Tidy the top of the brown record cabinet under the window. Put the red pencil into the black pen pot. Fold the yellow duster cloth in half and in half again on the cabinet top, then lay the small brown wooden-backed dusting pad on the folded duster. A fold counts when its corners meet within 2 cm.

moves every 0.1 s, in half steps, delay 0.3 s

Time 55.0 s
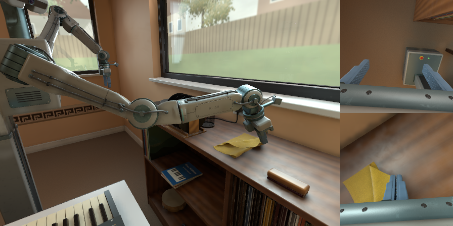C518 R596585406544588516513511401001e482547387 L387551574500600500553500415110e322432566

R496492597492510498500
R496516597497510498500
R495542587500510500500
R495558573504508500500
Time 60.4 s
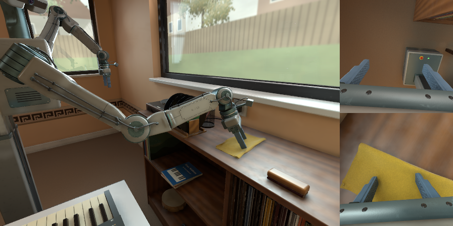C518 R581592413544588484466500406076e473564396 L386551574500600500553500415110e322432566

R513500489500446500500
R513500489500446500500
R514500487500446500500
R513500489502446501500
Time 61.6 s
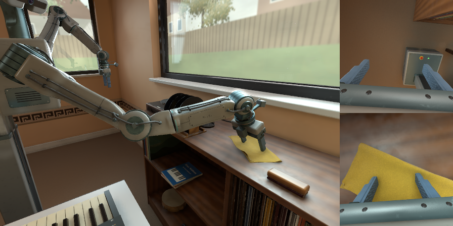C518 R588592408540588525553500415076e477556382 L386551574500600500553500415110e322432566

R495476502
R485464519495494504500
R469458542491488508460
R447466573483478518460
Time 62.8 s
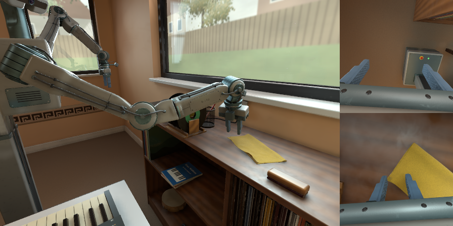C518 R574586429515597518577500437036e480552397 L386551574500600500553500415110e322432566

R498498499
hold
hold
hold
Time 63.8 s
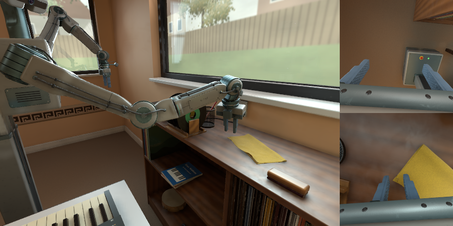C518 R572587432512598517579500439028e479552400 L386551574500600500553500415110e322432566

R496508500
R493500505
R486498508
R481498513
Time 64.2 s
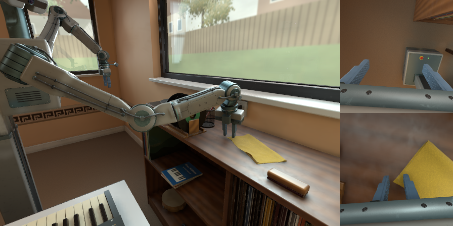C518 R571592431512598517579500439028e478555399 L386551574500600500553500415110e322432566

R479498513
R479498513
R481496513
R485498510
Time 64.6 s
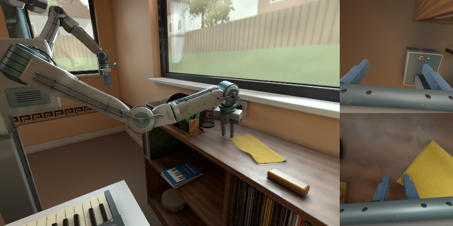C518 R569592433512598517579500439028e477557399 L386551574500600500553500415110e322432566

hold
R495498502
hold
hold
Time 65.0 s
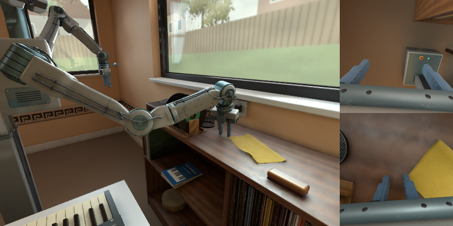C518 R567592435512598517579500439028e476559400 L386551574500600500553500415110e322432566

R498494499
R501490498501502498500
R509478496500514496500
R522468494501528489500
R541466489504552481500
R557474484506572473500
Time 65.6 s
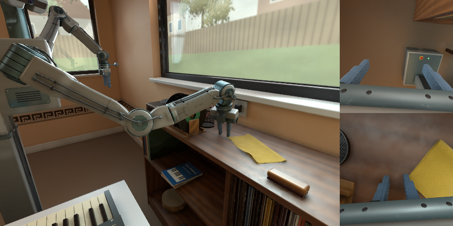C518 R566591435513598517579500439028e475559400 L386551574500600500553500415110e322432566

R568482481506586469500
R568486481506588469500
R557488484506574473500
R542490487505556480500
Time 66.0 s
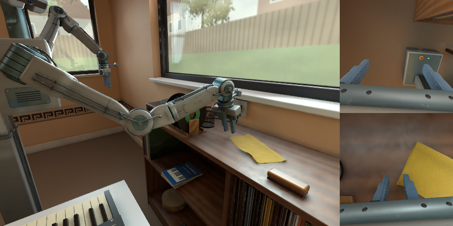C518 R573587433527595513558495418028e476559400 L386551574500600500553500415110e322432566

R524492490502532488500
hold
hold
hold
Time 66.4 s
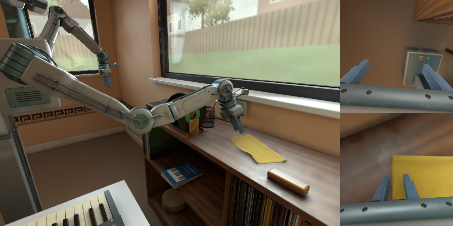C518 R583586431543590501520492402028e476559403 L386551574500600500553500415110e322432566

hold
R498506499
R498516499
R497528498
R497534498499500497500
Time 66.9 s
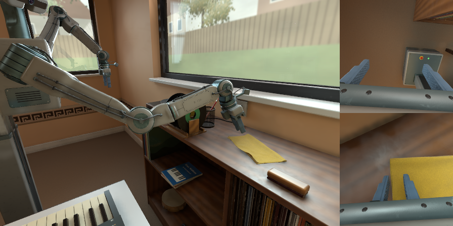C518 R583585430544590500516492402028e476558403 L386551574500600500553500415110e322432566

R497532496
R499524497
R499512497500502500500
R498504499
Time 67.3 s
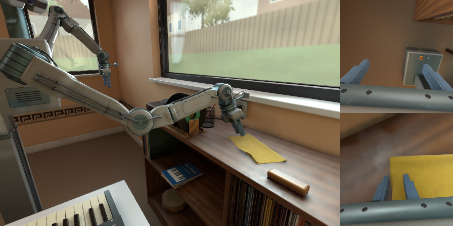C518 R583590430545589499516491402028e475560403 L386551574500600500553500415110e322432566

hold
hold
R498504499499500502490
R498504499500500500490
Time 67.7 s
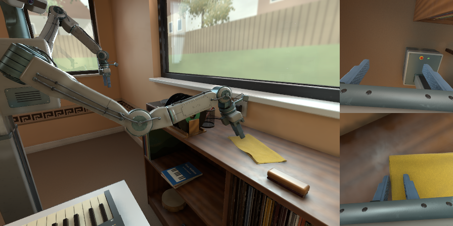C518 R583592430545589499516491402028e474561403 L386551574500600500553500415110e322432566

R498504499500500500490
hold
R500502496499500502491
R500502496499500502491
R500502496499500502491
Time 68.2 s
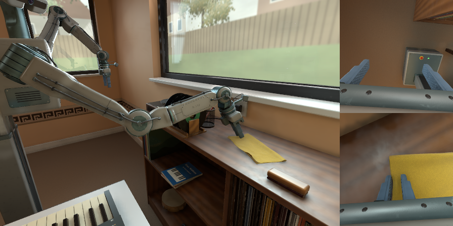C518 R583592431545589500516492402018e474561403 L386551574500600500553500415110e322432566

hold
R498502499500500500495
hold
hold
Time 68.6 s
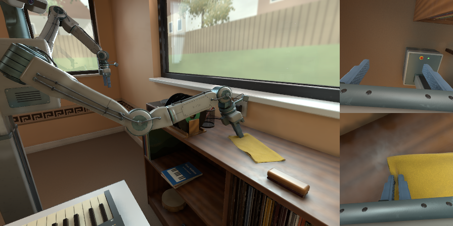C518 R583592430545589499516491402008e474561403 L386551574500600500553500415110e322432566

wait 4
R500492491502500501500
R503478483505500503500
R505458466514500503500
R506438453520498505500
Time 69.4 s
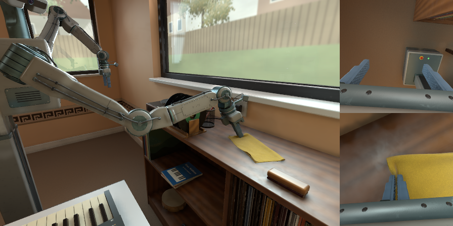C518 R583592430545589499516491402004e474561403 L386551574500600500553500415110e322432566

R507430439528500504500
R507430435534500505500
R509436431536500506500
R510440430538500505500
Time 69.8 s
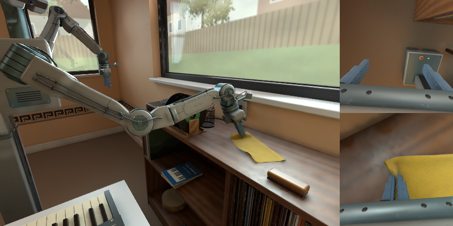C518 R584588426544590504516497401004e476559399 L386551574500600500553500415110e322432566

R511444428542500507500
R511450428544500507500
R508458438538500505500
R504468452530500503500
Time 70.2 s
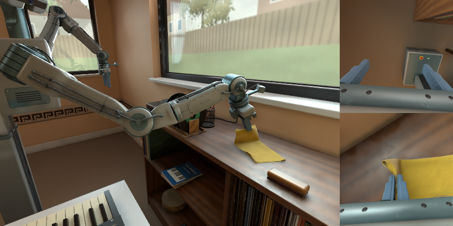C518 R586577416541589521516515402004e479554386 L386551574500600500553500415110e322432566

R502480471520500502500
hold
hold
hold
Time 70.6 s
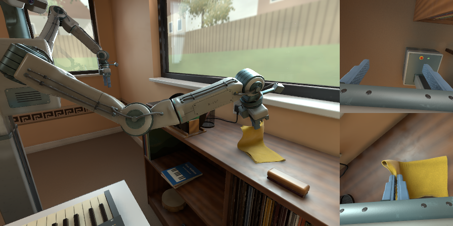C518 R588571406538584538515535408004e480548375 L386551574500600500553500415110e322432566

hold
hold
hold
hold
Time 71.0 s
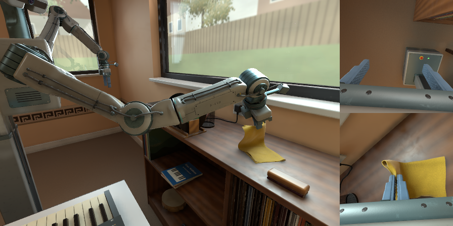C518 R588570404537582543515541410004e480547373 L386551574500600500553500415110e322432566

R496498500
hold
hold
R497496501
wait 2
R499500493506500501500
R501502482513502501500
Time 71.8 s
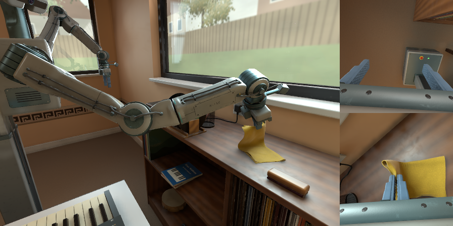C518 R588570404537582543515541410004e480548373 L386551574500600500553500415110e322432566

R505508464527504501500
R507514451535506499500
R506522444540506502500
R506530444538504501500
R504540447527502501500
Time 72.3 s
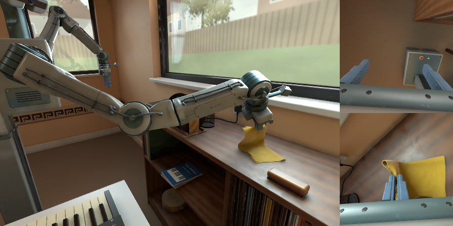C518 R588570403537581546514544412004e480547371 L386551574500600500553500415110e322432566

R504546452
R502544460500500500500
R501536470492500498500
R499522481
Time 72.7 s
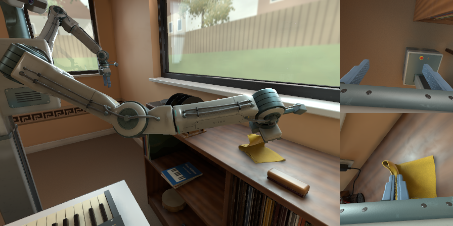C518 R590576393538568562511563424004e479545365 L386551574500600500553500415110e322432566

R498510492494500499500
hold
R496496500
hold
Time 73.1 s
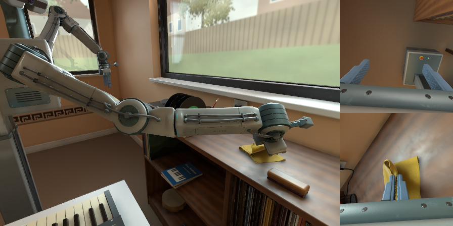C518 R591582387538569562512563423004e480543365 L386551574500600500553500415110e322432566

hold
hold
R497502498497498498500
R498508495493496496500
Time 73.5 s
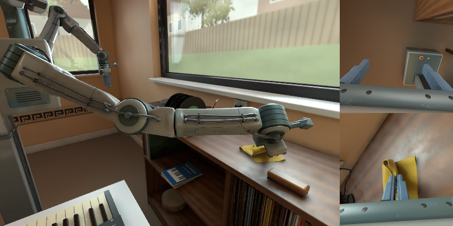C518 R591583387538570561512562422004e480543365 L386551574500600500553500415110e322432566

R498514492490496494500
R498514492489496496500
R497510494490496497500
hold
hold
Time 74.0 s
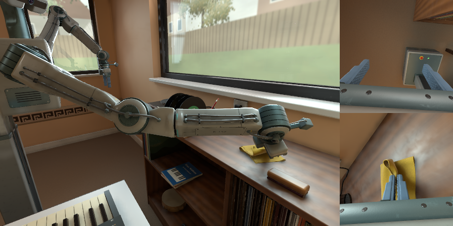C518 R591584386538571559514559421004e480543365 L386551574500600500553500415110e322432566

hold
hold
R497496501501500498540
R497496501501500498540
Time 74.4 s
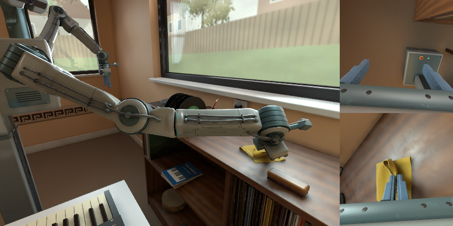C518 R591586385538573557516556418004e480543365 L386551574500600500553500415110e322432566

R496496500500500500540
R496494500500500500540
R496494500500500500540
hold
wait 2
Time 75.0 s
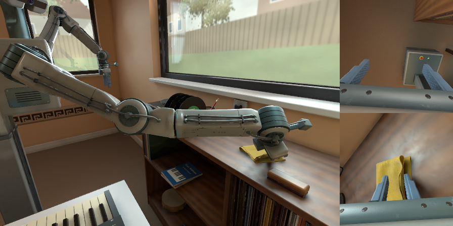C518 R591586385538573557516556418042e480543365 L386551574500600500553500415110e322432566

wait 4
R497492501
R498482499
R497464496
R497444494
R496436495
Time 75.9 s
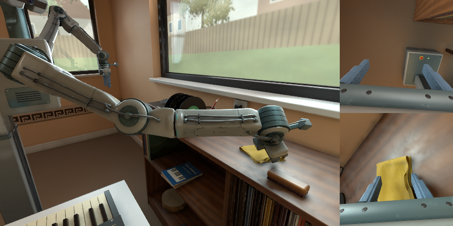C518 R591586385538573557516556419060e480543365 L386551574500600500553500415110e322432566

R496442495
R497458496
hold
R498488499
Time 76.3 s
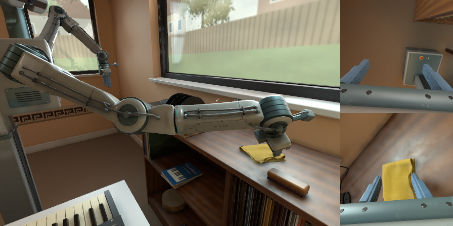C518 R591578384538573557516556419060e480542364 L386551574500600500553500415110e322432566

hold
hold
R496502500488496500464
R496510500477492501500
R496524500453486501500
